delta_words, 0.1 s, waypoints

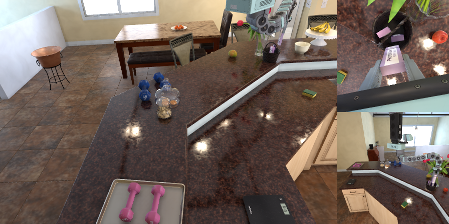R 1064 703 2242, -5 100 0, 9 0 100, 45. Base. Camera 1008, -4 58 81, 100 6 0

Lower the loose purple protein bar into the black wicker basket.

R left 6 down 69 away 9 cw 1 close 10 B500500500
